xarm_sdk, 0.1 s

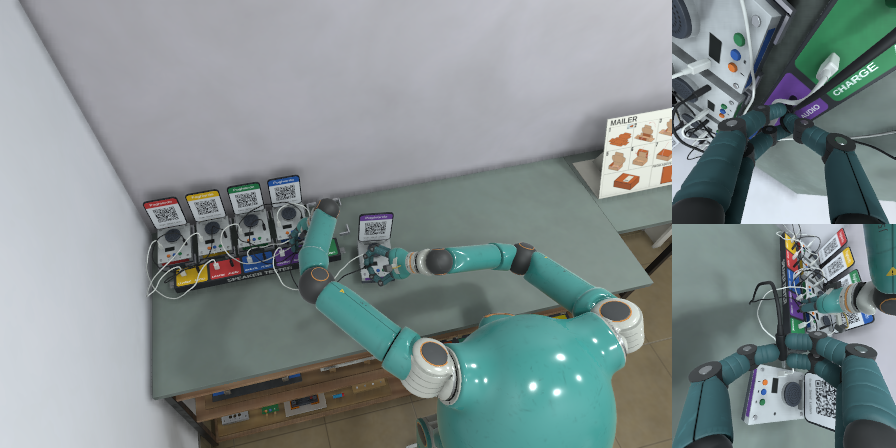R 445 269 188, 45 71 -54, 76 1 65, 5, tips 0 -13 129, 12 9 130, -12 9 130. L 630 460 77, 13 45 -88, -80 -47 -36, 0, tips 0 7 144, 12 -6 147, -12 3 144. Base. Camera -256 503 1388, 58 -12 -80, -21 -98 -1
right.set_servo_cartesian([445.0, 269.5, 187.5, 130.0, -32.5, 123.3])
right.set_gripper_position(35)
right.move_thumb(0.0, -13.1, 129.1)
right.move_index(11.5, 9.2, 130.1)
right.move_middle(-11.5, 9.3, 130.3)
left.set_servo_cartesian([630.0, 460.2, 77.3, -158.0, 17.4, -52.5])
left.set_gripper_position(0)
left.move_thumb(0.0, 7.0, 144.0)
left.move_index(11.5, -5.7, 147.2)
left.move_middle(-11.5, 3.4, 144.1)
base.move(0.0, 0.0, 0.0)

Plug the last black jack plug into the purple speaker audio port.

right.set_servo_cartesian([444.7, 269.3, 187.0, 130.0, -32.7, 123.2])
right.set_gripper_position(0)
right.move_thumb(0.0, -8.4, 126.5)
right.move_index(11.5, 5.8, 128.0)
right.move_middle(-11.5, 5.3, 128.3)
left.set_servo_cartesian([630.0, 460.2, 76.3, -157.9, 17.4, -52.5])
left.move_thumb(0.0, -10.9, 134.0)
left.move_index(11.5, 14.3, 137.3)
left.move_middle(-11.5, 13.3, 138.1)
base.move(0.1, 0.1, 0.0)
